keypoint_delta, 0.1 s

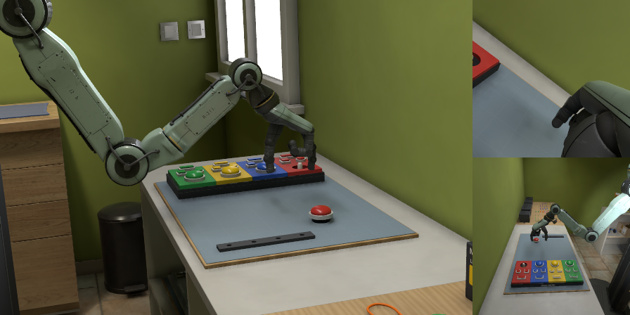R 112 454 1766, -5 100 -1, 96 5 26, 58, tips 19 4 148, 20 109 150, 8 53 90, -13 48 80. Base. Camera 572, -1 24 97, 100 5 0

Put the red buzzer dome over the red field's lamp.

R520501452502502501511498503t500500500i500500500m500500500r500500500 B500500500
